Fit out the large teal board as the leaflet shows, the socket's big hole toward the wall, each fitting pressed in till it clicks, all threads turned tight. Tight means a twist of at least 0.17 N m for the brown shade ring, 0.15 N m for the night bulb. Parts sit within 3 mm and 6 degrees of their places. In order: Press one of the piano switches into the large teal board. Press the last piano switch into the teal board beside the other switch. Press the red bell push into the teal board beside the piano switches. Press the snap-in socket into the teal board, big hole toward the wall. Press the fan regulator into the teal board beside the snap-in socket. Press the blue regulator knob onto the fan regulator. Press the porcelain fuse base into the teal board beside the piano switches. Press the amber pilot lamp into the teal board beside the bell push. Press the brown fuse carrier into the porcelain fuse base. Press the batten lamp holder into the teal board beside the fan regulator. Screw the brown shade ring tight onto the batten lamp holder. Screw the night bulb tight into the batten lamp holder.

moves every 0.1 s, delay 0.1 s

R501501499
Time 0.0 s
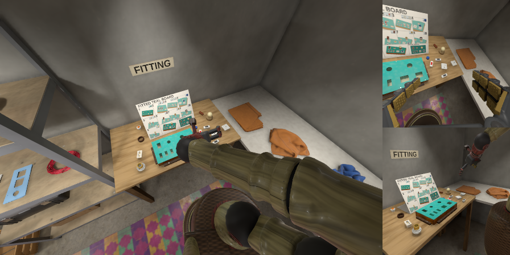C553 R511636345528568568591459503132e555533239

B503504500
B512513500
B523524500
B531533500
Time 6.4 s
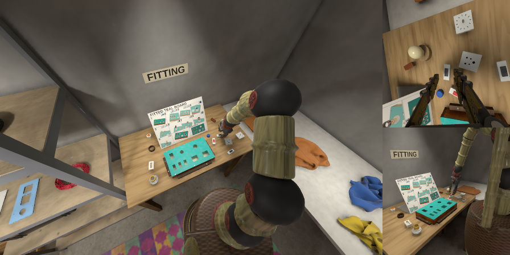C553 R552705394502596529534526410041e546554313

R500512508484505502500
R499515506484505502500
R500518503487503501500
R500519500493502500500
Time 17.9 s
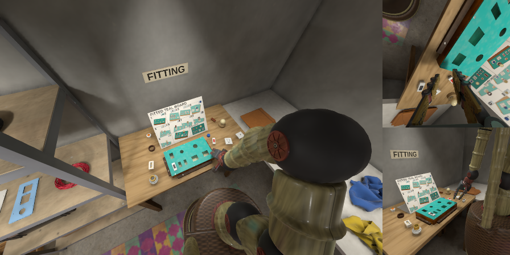C553 R537697346497583555417467546036e539541276

R548504510501519502500
R549505510500518501500
R549506510500517501500
R543506509501514501500
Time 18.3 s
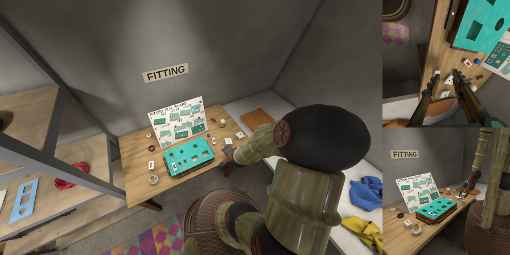C553 R557698351508583555433464565036e545543280

R535504507501510500500
R522503504500506499500
hold
hold
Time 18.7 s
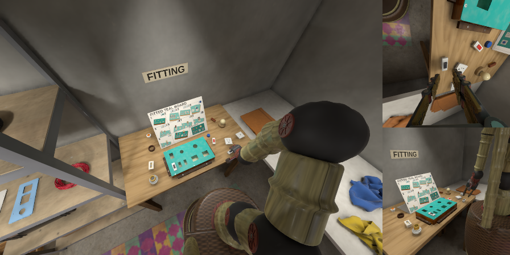C553 R569700354514583554442463573036e550545284

hold
hold
hold
R500504505494500502505
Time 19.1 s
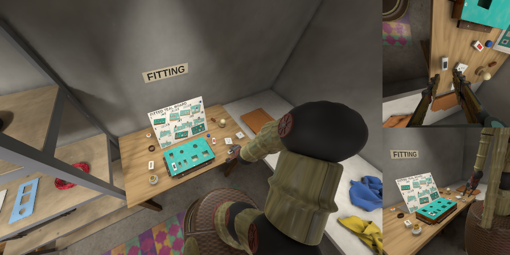C553 R569700354515583554442463573036e550545285

R499507509488500504500
R498509511485500505500
R498508508485500505500
R498508506485500505500
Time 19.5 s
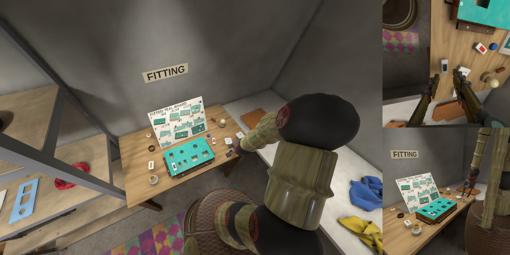C553 R568703358511592539444473578040e551545290

R498508505485500505500
R498510504485500504500
R499511504485499504500
R499513502485500504500
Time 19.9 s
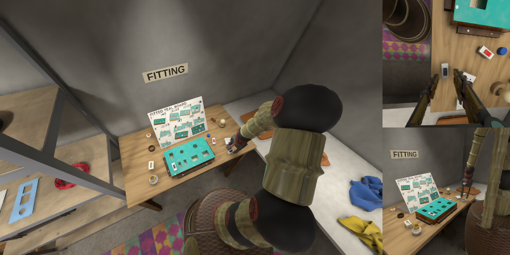C553 R568706360505599516445489583041e552547299

R500515501486500504500
R500517500492500502500
R500516499
R500510498500500500500
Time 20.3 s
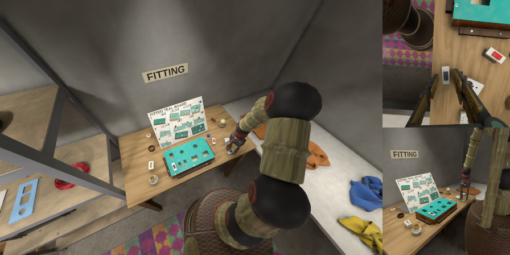C553 R568713361501600500445500584041e555554310

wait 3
R500501499500500500469
hold
R500500499
hold
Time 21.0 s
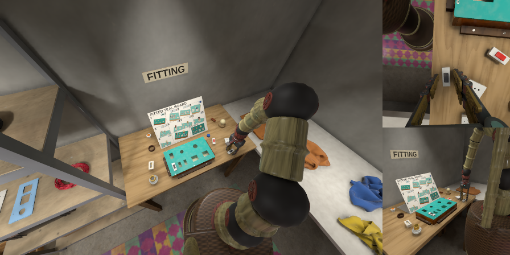C553 R568714361501600500445501584041e556555312

hold
hold
hold
hold
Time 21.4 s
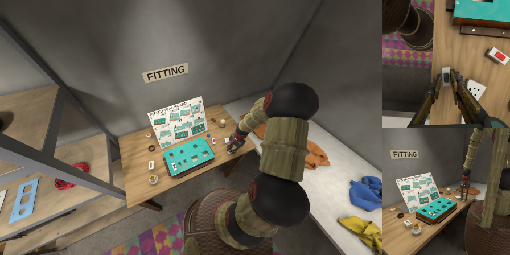C553 R568714361501600500445501584022e556555312

hold
hold
hold
hold
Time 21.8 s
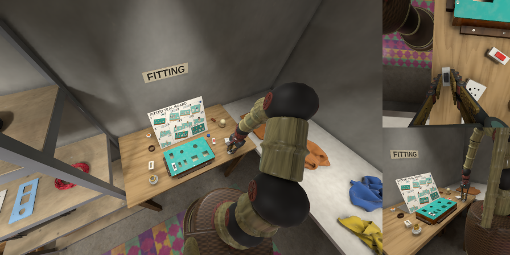C553 R568714361501600500445501584021e556555312

R498496499501499500500
R495486498501498500500
R486478495500495500500
R474476491499491500500
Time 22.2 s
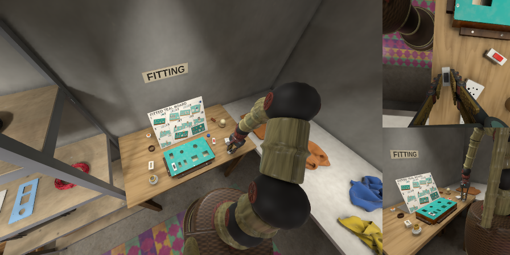C553 R567711360501600501444500583021e555553310

R465476490500486500500
R461478488500483501500
R460481487499482501500
R461484488499482501500
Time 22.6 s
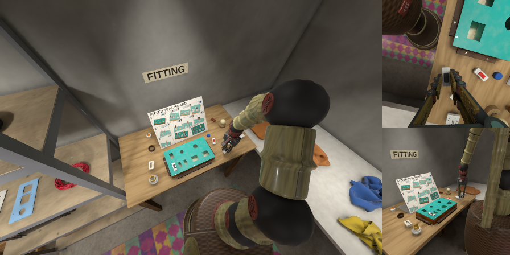C553 R554701356501600501429500571021e546545300

R462488488500482501500
R463491488500482501500
R463493488499482501500
R464495489499482501500
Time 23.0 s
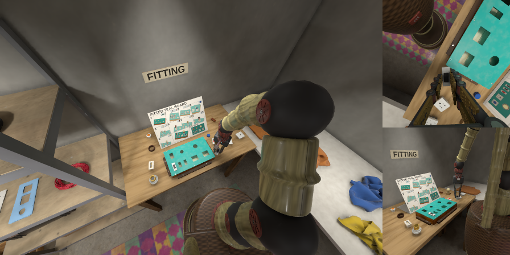C553 R537695351501600501413501550021e539541292

R464498489500482501500
R464499489500482501500
R464500488500482501500
R464501489500482502500
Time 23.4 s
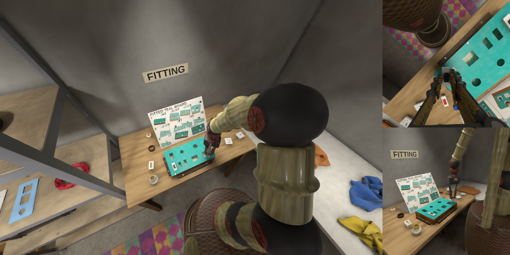C553 R522693346502600501403501525021e533540288

R464501488499482502500
R464501488499482501500
R462502488500482501500
R460503488500482501500
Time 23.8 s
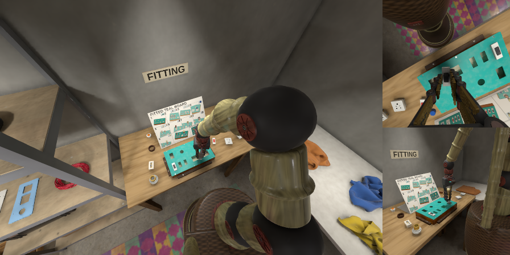C553 R506693341501600500400501498021e527540286

R458503487500482501500
R456504486500482501500
R456506486499484501500
R459508487499486501500
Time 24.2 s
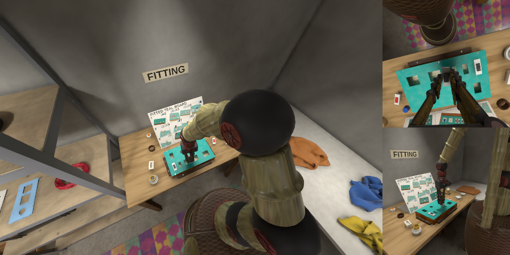C553 R488694336501600501404501472021e519541286

R469511490500490502500
R482514494500494502500
R492513497
R498507498500499501500
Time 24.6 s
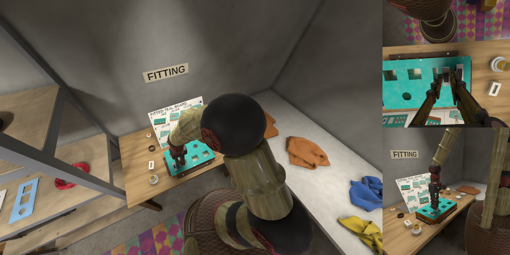C553 R475698332500600501409501458021e512544287

R500502499
R501500499500500500500
hold
hold
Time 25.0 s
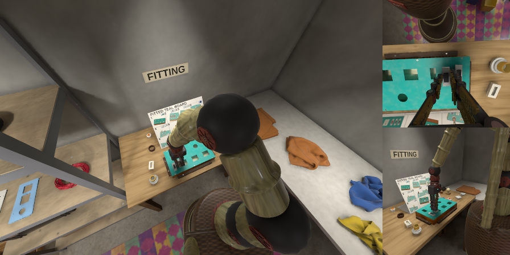C553 R474700331500600500410500457021e510545288

R501502499
R502503500
R502505500
R501505499
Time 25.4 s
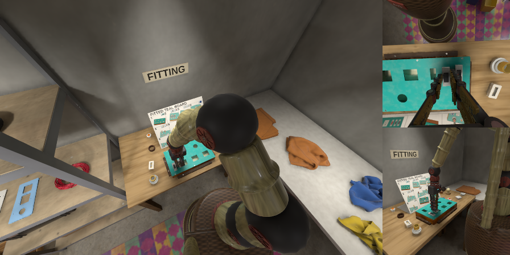C553 R474701331500600500410500457021e510545289

R501506499
R501506499
R501506499
R501506499
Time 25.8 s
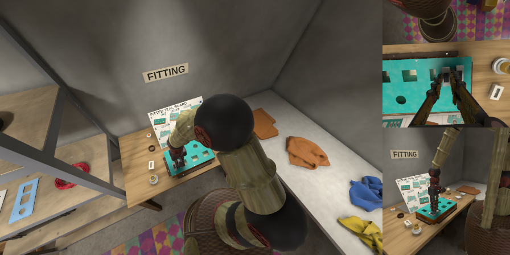C553 R474703331500600500410500457021e509546290

R501505499
R501505499
R501506499
R501506499
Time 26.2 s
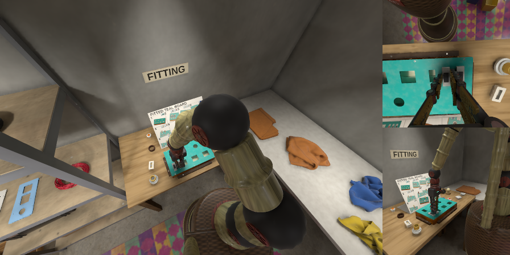C553 R474705331500600500410500457021e508547291

R501508499
R501510499
R501512499
R501515499
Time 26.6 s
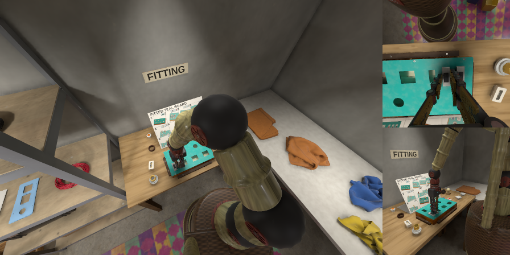C553 R474706332500600500410500457021e507548292

R500501500
R501500500
hold
hold
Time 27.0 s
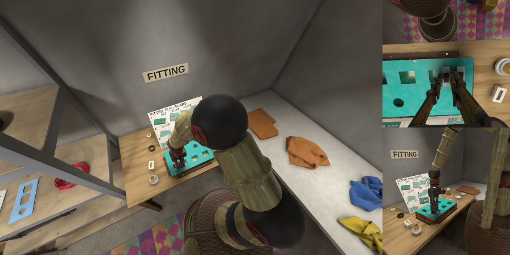C553 R474706331500600500410500457021e508548292

hold
hold
R501500499500500500510
R501500499500500500508
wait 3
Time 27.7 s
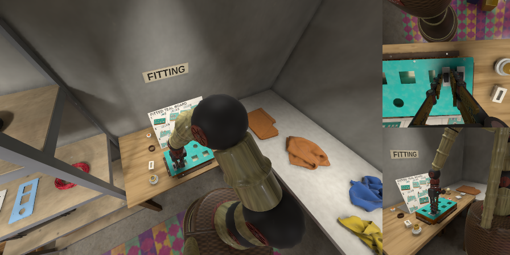C553 R474706331500600500410500457023e508548292

hold
R501500499
R501493499
R502486500
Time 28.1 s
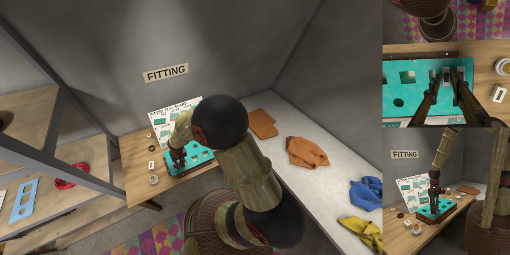C553 R474705331500600500410500457029e508548291

R506482503501500501500
R513484508501501501500
R524489517503504502500
R536495524506506504500
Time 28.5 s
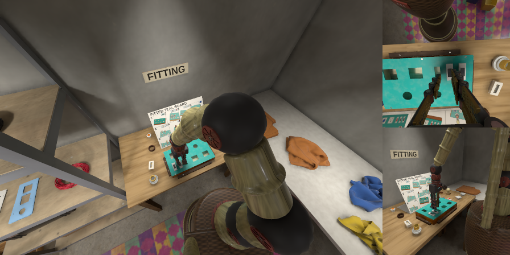C553 R478698334499600502409500458029e513544288

R543498529510508505500
R546499531512510505500
R546500531513511505500
R546501531514511504500
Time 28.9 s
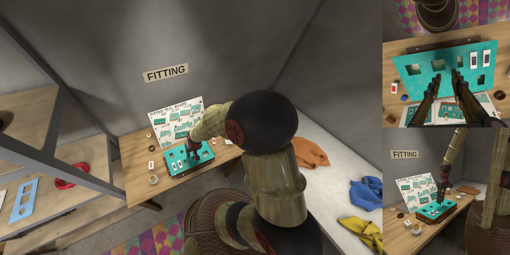C553 R495697347491598516405497470029e523542287

R546501532515511503500
R546501531515512502500e516502505
R548501531515512502500
R550502533515511501500
